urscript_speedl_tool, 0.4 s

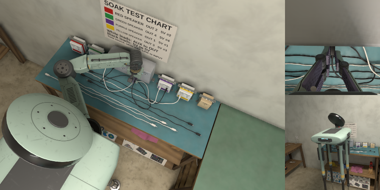R 32 1163 649, 2 100 3, 91 -1 -41, 10. Base. Camera 1225, 6 90 43, 100 -7 0

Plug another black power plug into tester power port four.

speedl(in_tool([0.009, 0.000, 0.002, 0.00, 0.01, 0.00]), a=5)
rq_move(255)
set_base([0.000, 0.000, 0.000])
